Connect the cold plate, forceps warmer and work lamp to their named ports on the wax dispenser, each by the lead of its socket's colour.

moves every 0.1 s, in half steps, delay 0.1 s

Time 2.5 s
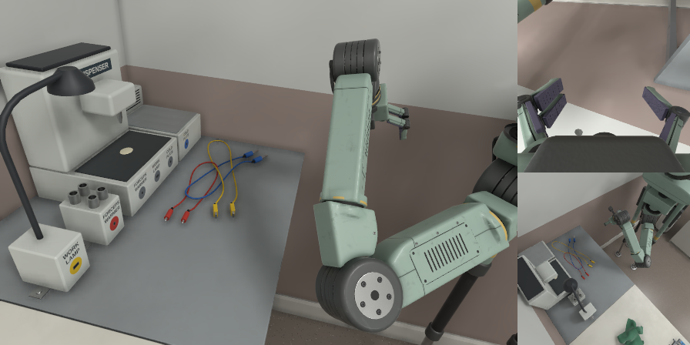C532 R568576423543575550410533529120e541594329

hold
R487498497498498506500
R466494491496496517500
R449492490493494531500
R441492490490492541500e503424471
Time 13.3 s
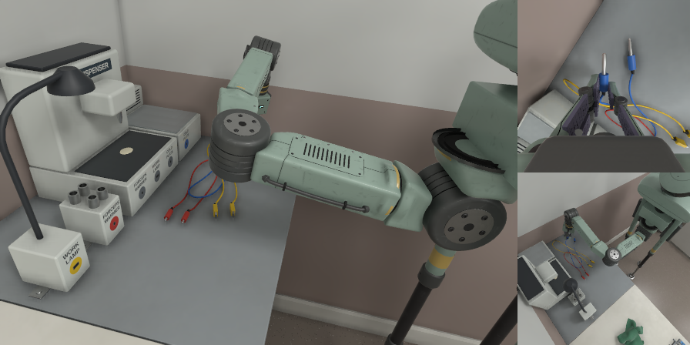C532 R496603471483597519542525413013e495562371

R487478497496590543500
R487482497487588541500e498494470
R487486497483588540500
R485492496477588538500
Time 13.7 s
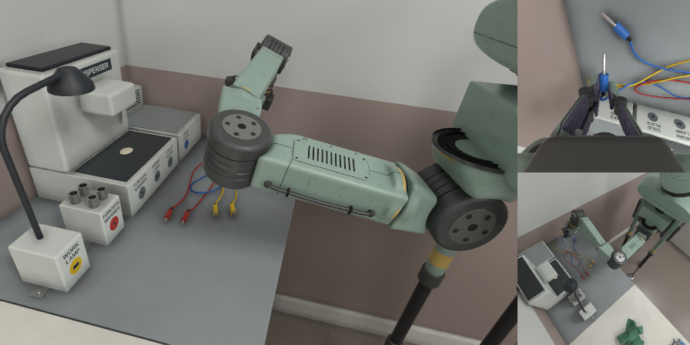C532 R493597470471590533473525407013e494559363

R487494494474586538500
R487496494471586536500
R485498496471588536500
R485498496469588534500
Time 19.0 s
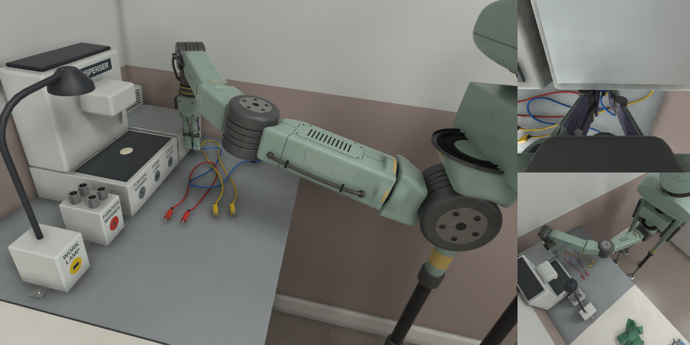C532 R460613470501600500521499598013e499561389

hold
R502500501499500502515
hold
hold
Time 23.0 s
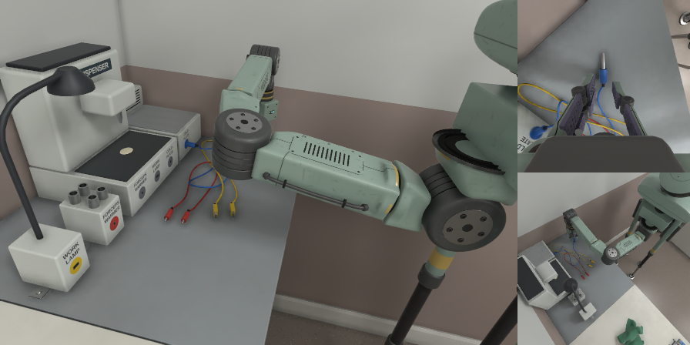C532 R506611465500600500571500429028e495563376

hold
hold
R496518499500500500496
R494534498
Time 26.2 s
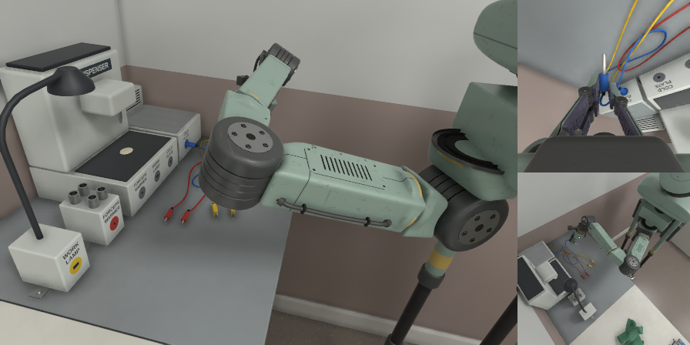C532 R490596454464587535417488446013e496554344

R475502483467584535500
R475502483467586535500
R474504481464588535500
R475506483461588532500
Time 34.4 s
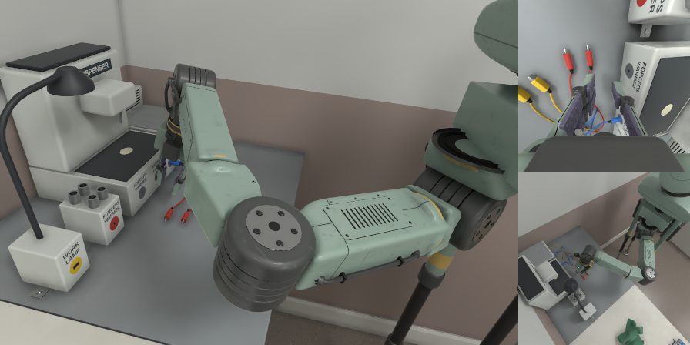C532 R456606406477597512405475518028e504564315

R501518477485490467500e485506531
R501520480489496476500
R501518483491498482500
R502512488
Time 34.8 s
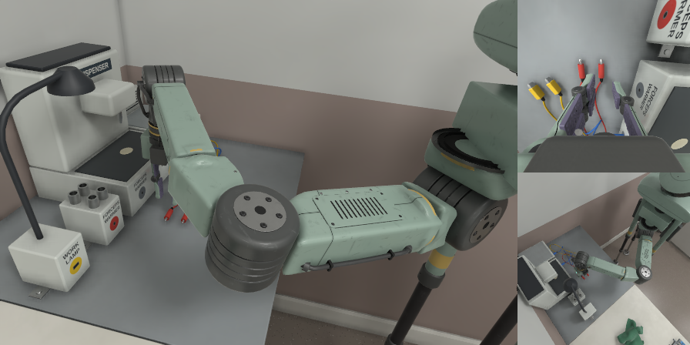C532 R457610401498600502401497513028e501565322

R499506494497500497500
hold
hold
hold
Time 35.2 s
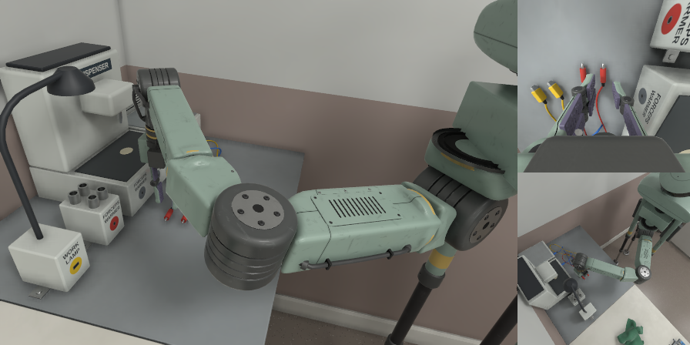C532 R457611400500600500401500512028e500565322

hold
R502518501500500500493
R503534503500498500500
R503538503
R500528500
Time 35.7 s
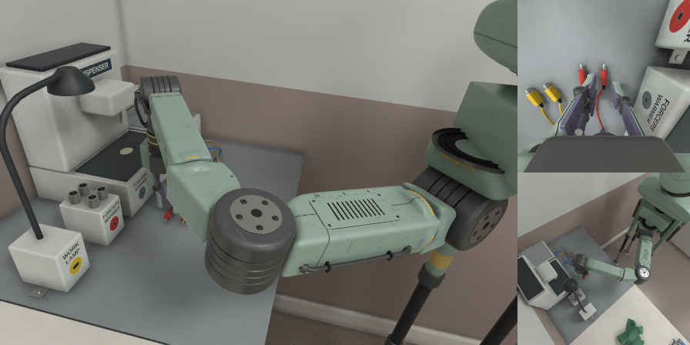C532 R457615401500600500401500512022e500567322

R500520500
R500514500
hold
R500504500500500500479
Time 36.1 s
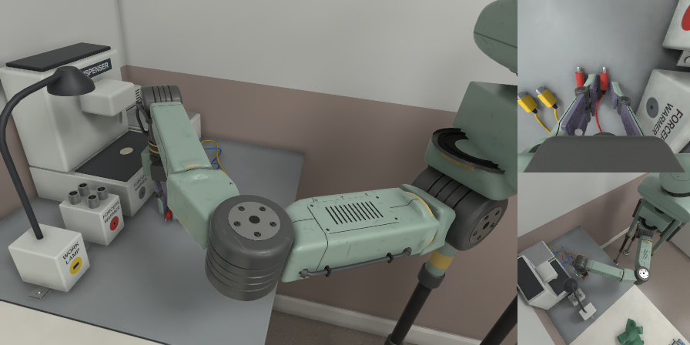C532 R457619401500600500401500512021e500569322

hold
hold
hold
hold
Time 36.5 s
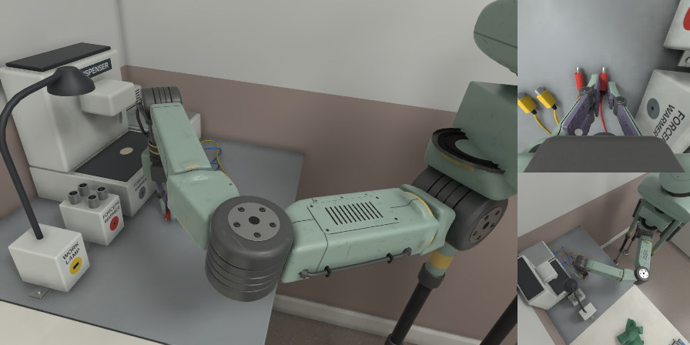C532 R457620401500600500401500512011e500569322

hold
hold
hold
R502472501502502507500
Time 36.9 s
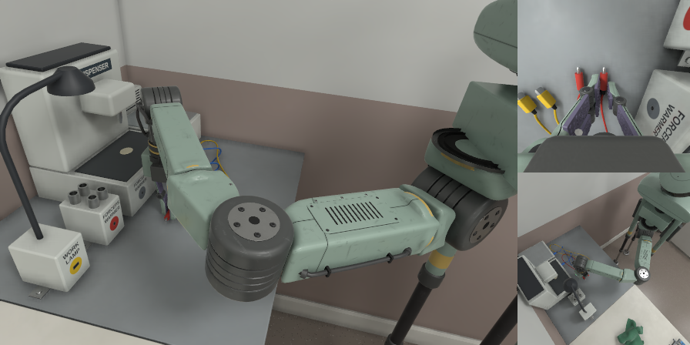C532 R457620401500600500401500512010e500569322

R502448504503510515500
R502438507506534528500
R504450508503560534500
R503464505497578529500
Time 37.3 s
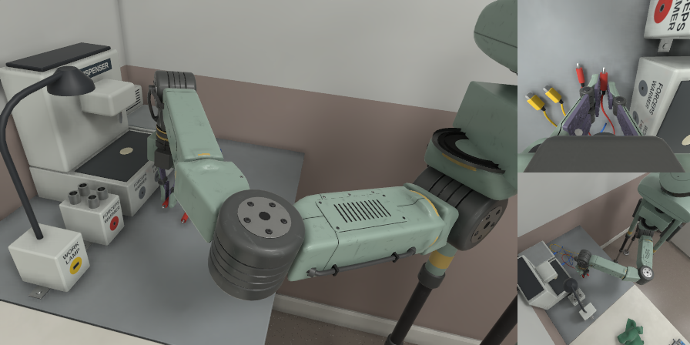C532 R458610402487599504405486527010e502565319

R503474505489586522500
R501484506486586514500
R499490504480588509500
R497496503478586505500e495502509
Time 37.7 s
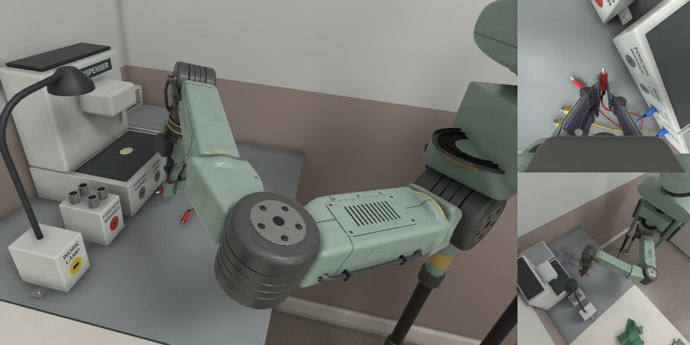C532 R458605403476597509440478577010e505562315

R498502506476586501500
R496508505475580493500
R493512505471574484500
R491520505472560480500
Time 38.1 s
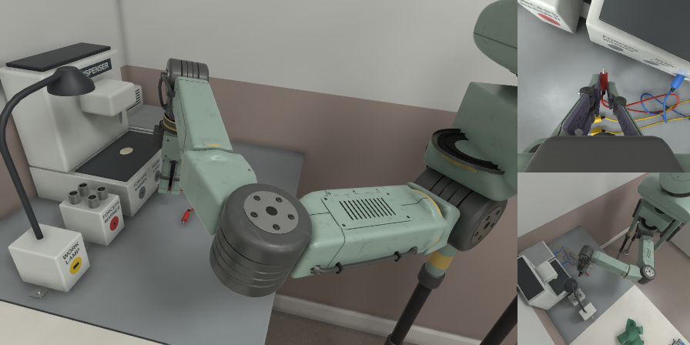C532 R457606404483598504494494600010e503562318

R488524506476544478500
R481528505484526482500
R475526505490510487500
R482518503
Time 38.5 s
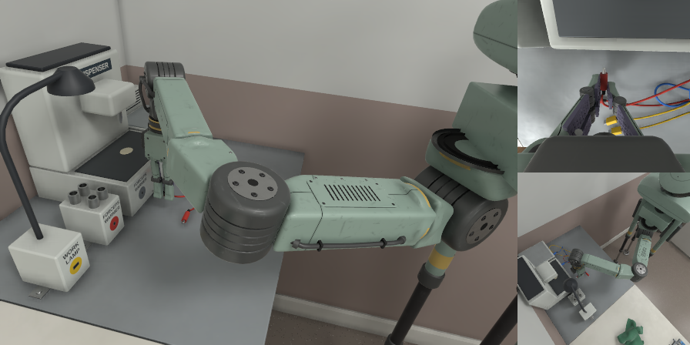C532 R454611405497600493521507597010e499561329

hold
R500500500499500502500
hold
hold
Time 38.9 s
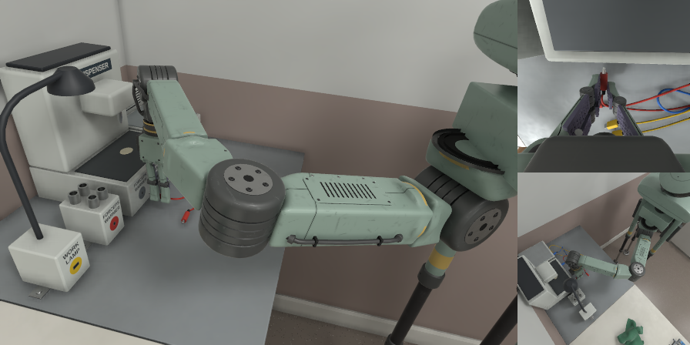C532 R452612405498600491522509597010e497562332

hold
R492500501502498501500
R483500502502496501500
R482502503
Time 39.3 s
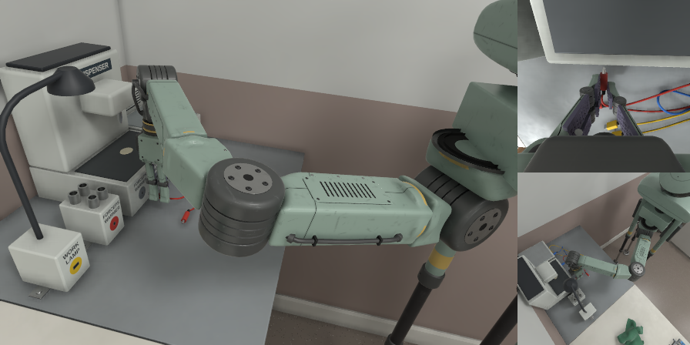C532 R451612405498600492521509597010e497562332

R485502503
R489500501
R490498502
R492500504
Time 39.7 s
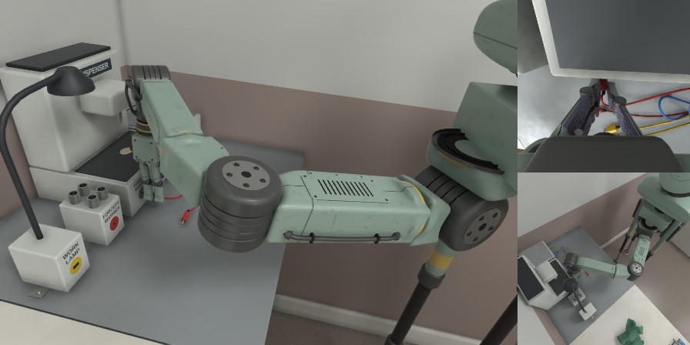C532 R448613406498600492520508598010e497562334

R490500502
hold
R493500502
hold
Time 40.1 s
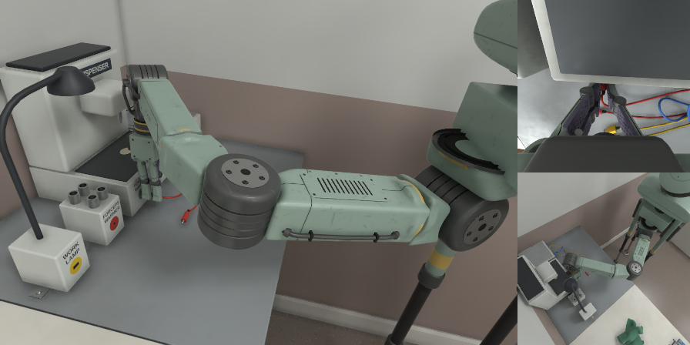C532 R447613406498600492520509598010e497562335

R494500501
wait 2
R489500501
R483500505
R479500504
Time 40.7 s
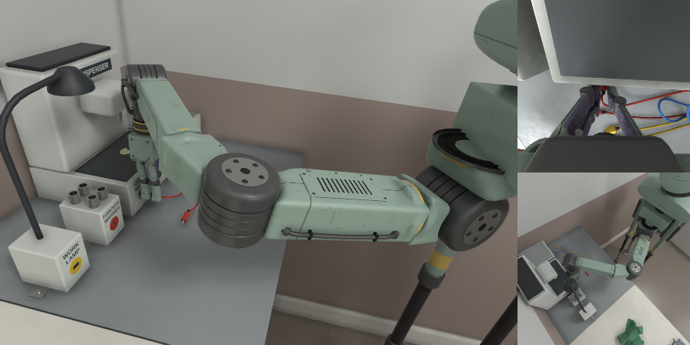C532 R447612406499600492520508598010e496562336

R481500505
hold
hold
R489502501
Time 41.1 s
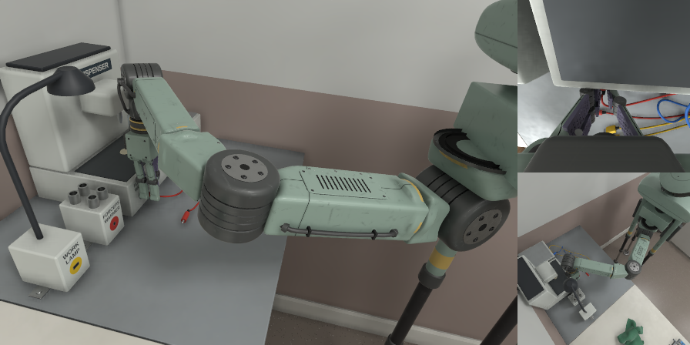C532 R446612406501600491520509598010e496562338

R496502499
R498502499
R500500500
R500500500
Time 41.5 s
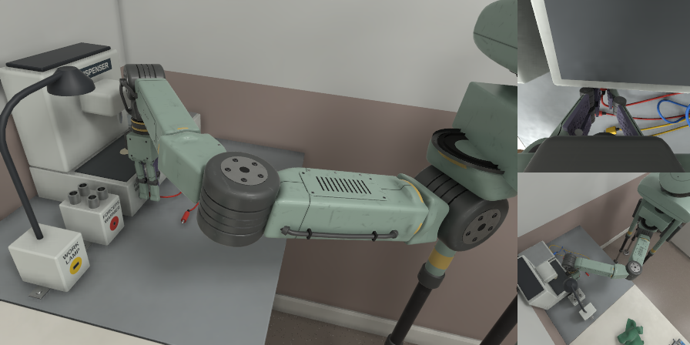C532 R446612406498600492520508598010e496562336

hold
hold
R500500500500500500514
hold
hold
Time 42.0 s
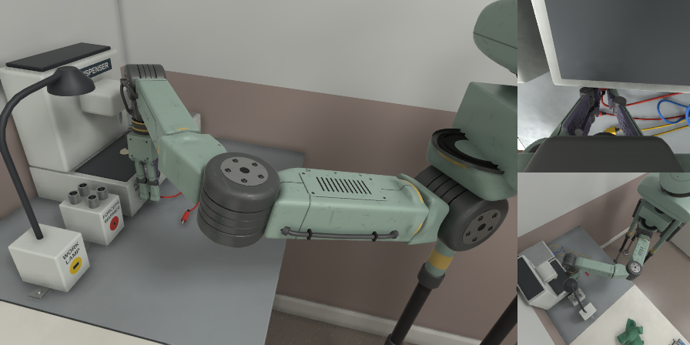C532 R446613406498600492520508598012e496562336

hold
hold
hold
R507490498502500504500
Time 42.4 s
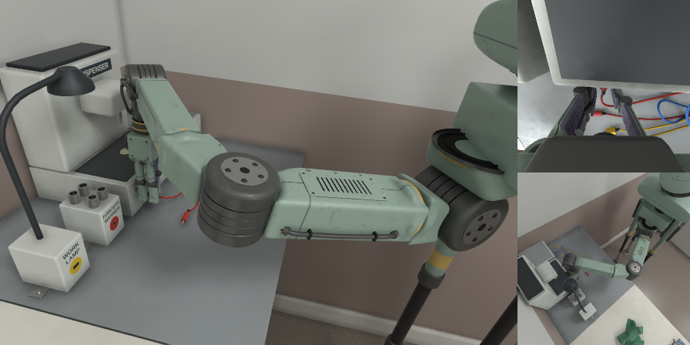C532 R446613406498600492520508598025e496562336

R521470496508500512500
R529456496515492523500
R529456496522480533500
R528466494531464538503e534502414
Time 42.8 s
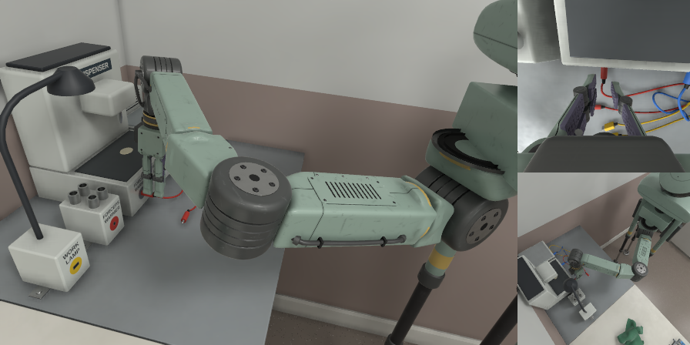C532 R450606406487599498515504599025e499560329

R528474492539448537500e537518414
R528482492545432527500
R528490492545422511500
R525498492541418497500
